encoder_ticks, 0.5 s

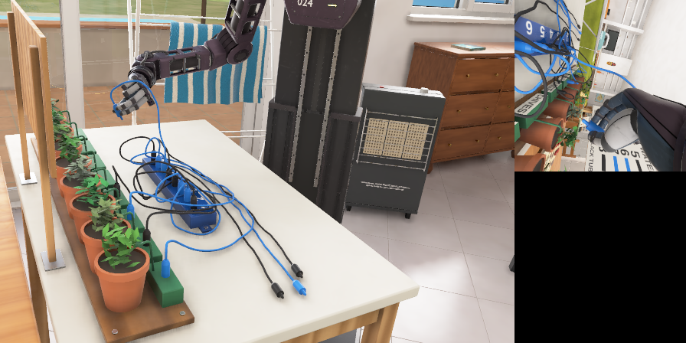R joints -35 14 45 100 -65 52 28, 295 -407 174, 83 -35 -43, 49 83 27, 9, tips 13 28 104, 20 50 105, 5 50 105, -9 36 47, -18 35 42. Torso joints 816. Base. Camera 1297 171 536, -89 -21 -40, -27 96 9
1651,2205,2557,3186,1311,2637,2363,9,13,28,104,20,50,105,5,50,105,-9,36,47,-18,35,42,816,0,0,2048

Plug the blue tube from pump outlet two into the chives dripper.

1809,2209,2510,3025,1293,2717,2044,0,14,41,100,19,42,102,4,44,102,-9,36,46,-18,35,42,816,0,0,2048
